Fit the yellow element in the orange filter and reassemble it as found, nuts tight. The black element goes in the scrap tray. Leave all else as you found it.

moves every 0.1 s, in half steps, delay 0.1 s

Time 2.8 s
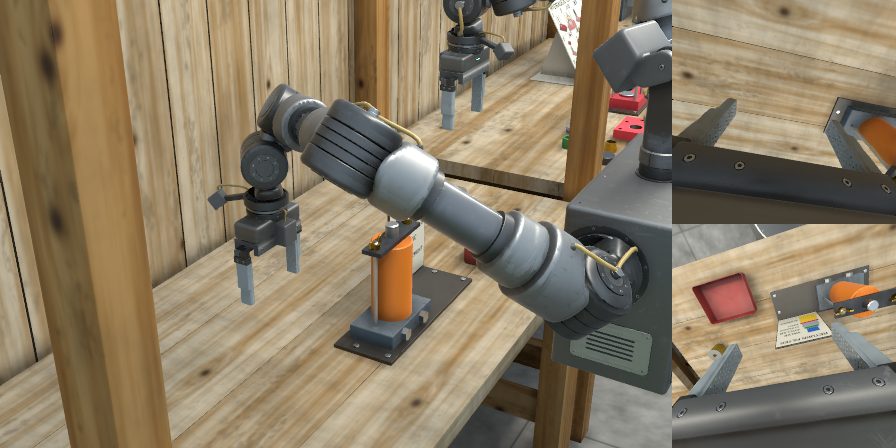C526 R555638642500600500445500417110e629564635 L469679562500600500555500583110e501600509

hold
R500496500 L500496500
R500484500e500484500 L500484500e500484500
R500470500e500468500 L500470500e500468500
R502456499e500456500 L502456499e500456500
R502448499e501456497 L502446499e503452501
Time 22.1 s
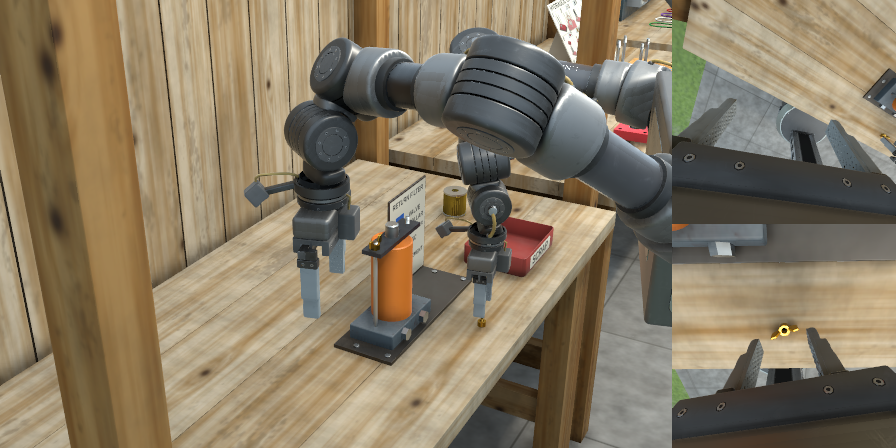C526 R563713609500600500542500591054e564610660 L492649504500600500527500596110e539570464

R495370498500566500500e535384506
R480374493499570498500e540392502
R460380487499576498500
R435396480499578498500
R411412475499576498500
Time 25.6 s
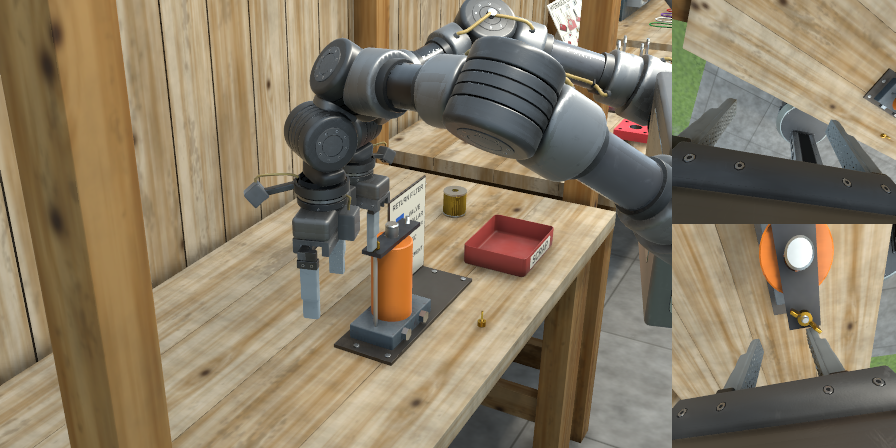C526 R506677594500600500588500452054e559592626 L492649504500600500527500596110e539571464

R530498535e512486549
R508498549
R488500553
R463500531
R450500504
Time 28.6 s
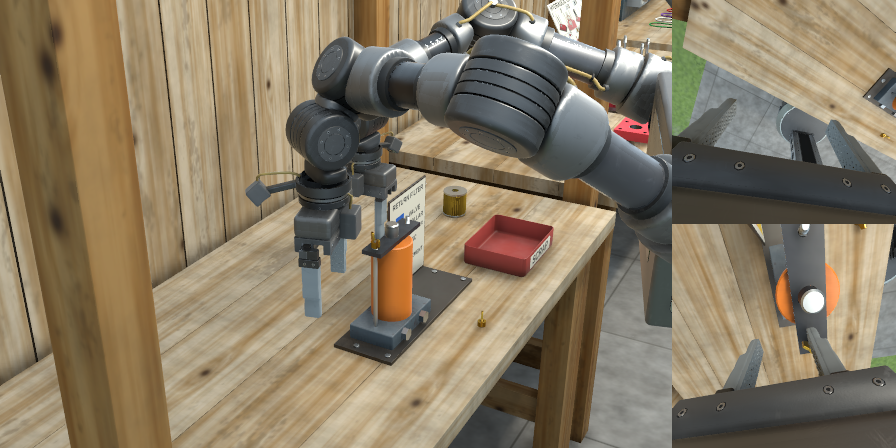C526 R505676603501600500588499452055e559592630 L492649505500600500527500596110e539571464

R469500463
R492500451
R513500449e501492478
R536498472
R550498494
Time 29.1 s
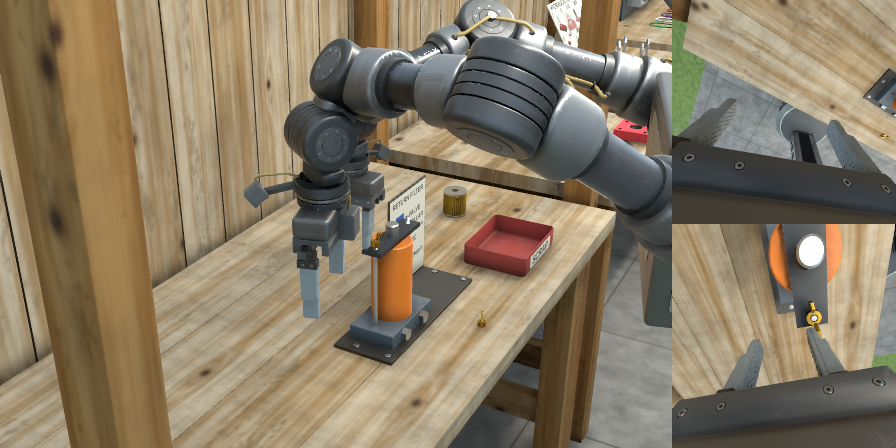C526 R504677594500600500588500452054e558592623 L492649504500600500527500596110e539571464

R544498496
R533498490
R522502499
R516506513
R511506515
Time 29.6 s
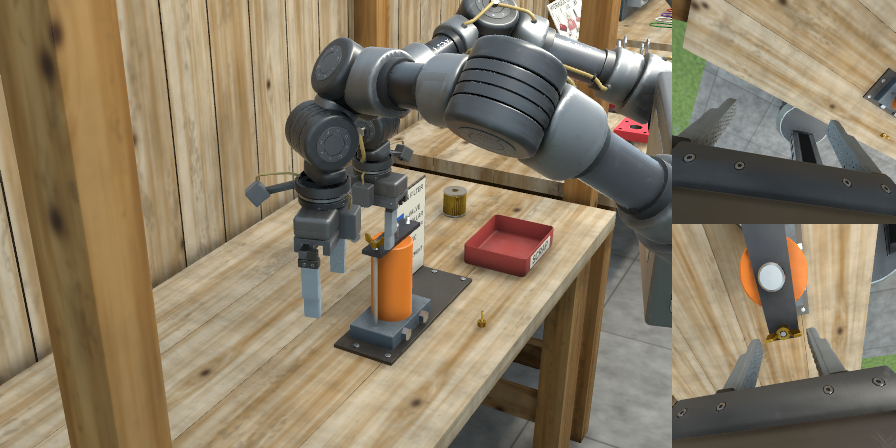C526 R512677594500600500588500452054e560591630 L492649504500600500527500596110e539571464

hold
hold
R501500497500500500475
R501500497
hold
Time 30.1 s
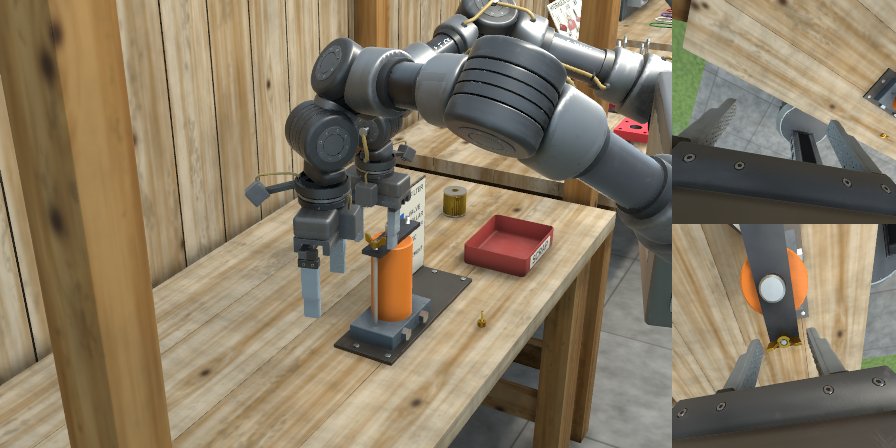C526 R512677595500600500587500452041e560591632 L492649504500600500527500596110e539571464

hold
R501500502500494500500
R501500502500460500500
R501500502500424500500
R501500502500404500500e508476488
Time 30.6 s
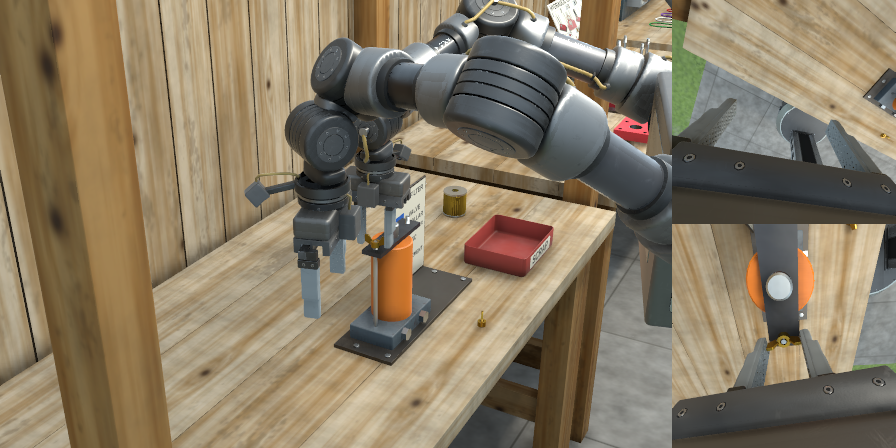C526 R512677595500600500597500477039e560589631 L492649504500600500527500596110e539571464

R501500502500400500500
R499498503500400500500
R498496501500400500500
R498496501501400502500e512472482
R498494501501400502500e509478485
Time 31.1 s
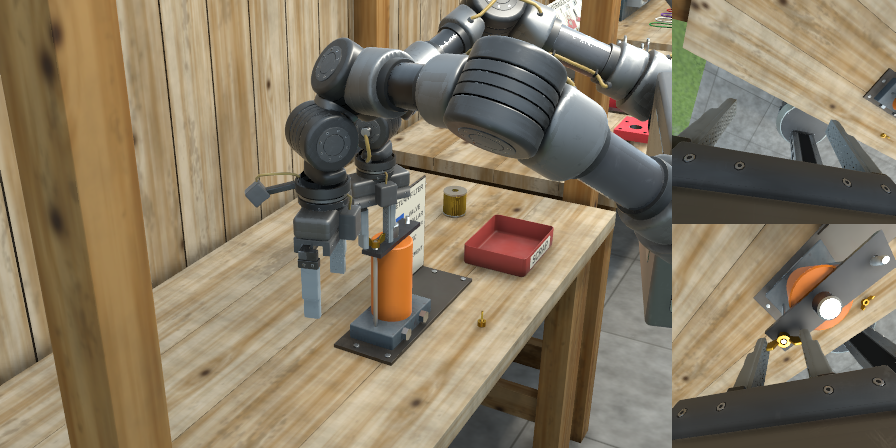C526 R513677595501600500578500563039e563583627 L492649504500600500527500596110e539571464

R498494501501400502500e504490494
R498494501500408500500e501498502
R498490501500440500500
R498492501
R497496499499496503500
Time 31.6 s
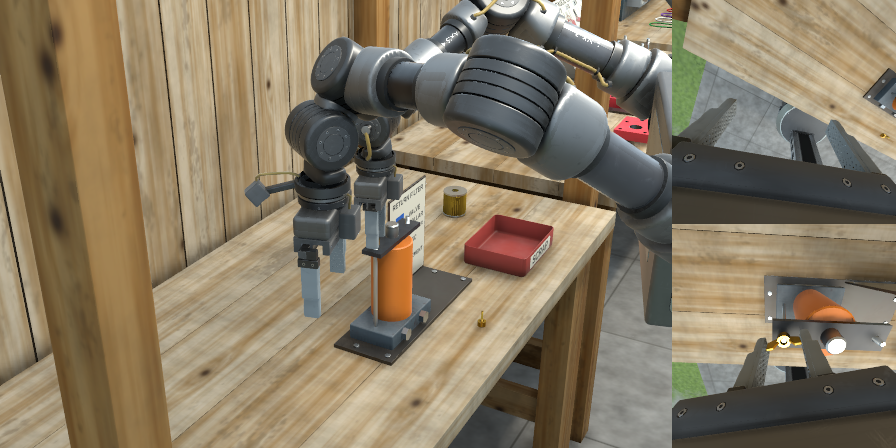C526 R513676595501600500526500597039e563582626 L492649504500600500527500596110e539570464

hold
R497498499500500500500
hold
hold
hold
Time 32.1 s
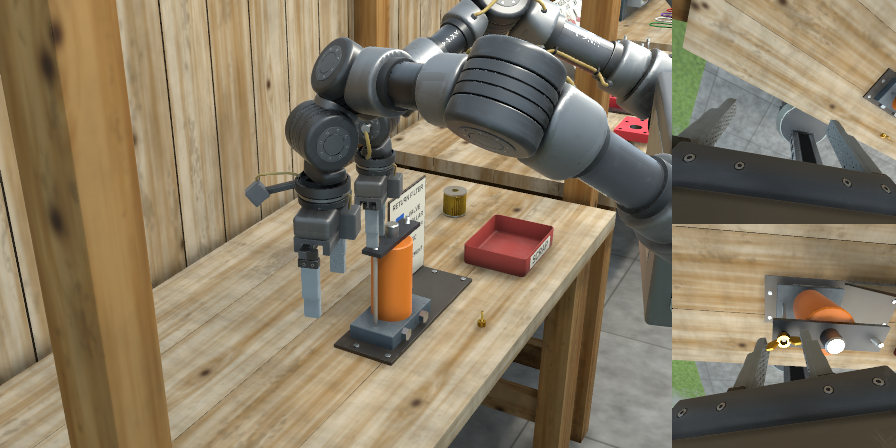C526 R513676595501600500526500597039e563582626 L492649504500600500527500596110e539570464

R499474498
R503454497
R516468482
R535500465
R550538450
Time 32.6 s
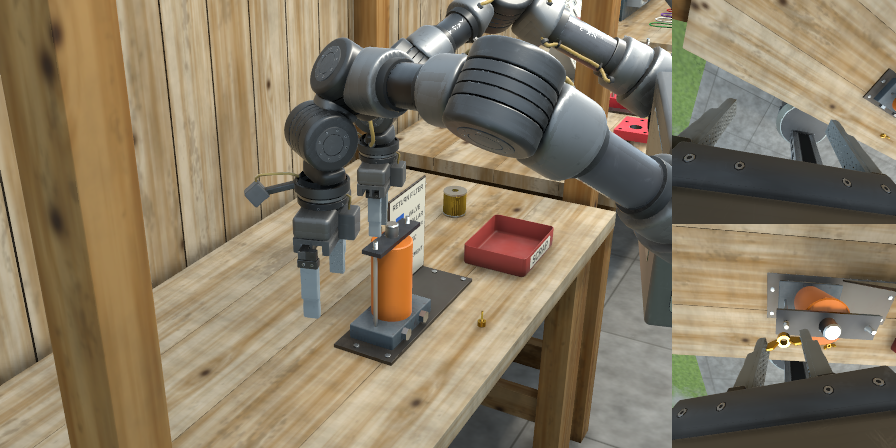C526 R516671591500600500526500597039e565578626 L492649504500600500527500596110e539570464

R559566440
R564584435
R563588434
R559594440
R551602447e473564464
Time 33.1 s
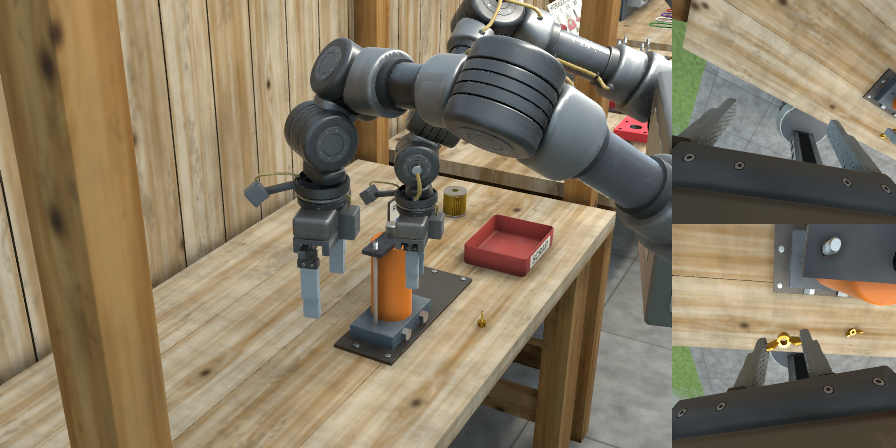C526 R531692575500600500526500597039e559590621 L492649504500600500527500596110e539570464

R540612461
R527618473e472602480
R517616484e475614491
R508606492e482610499
R502578499e491580500
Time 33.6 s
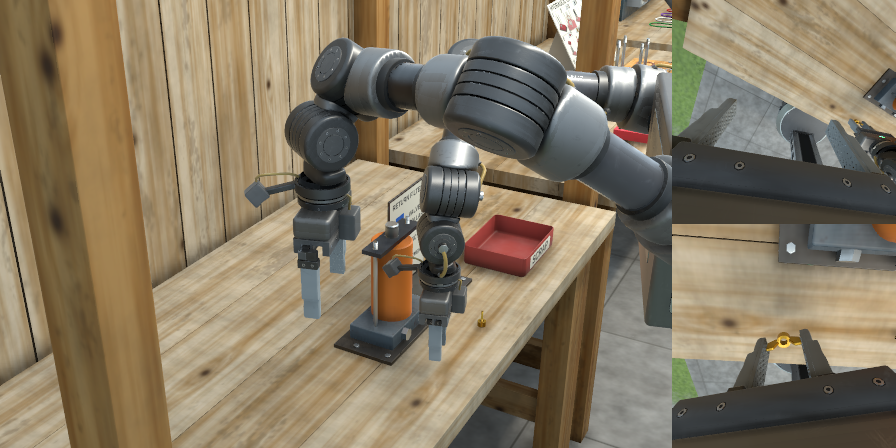C526 R538721568501600500526500597039e553615615 L492649504500600500527500596110e539571464

R503550501
R500522500
hold
R500502500
hold
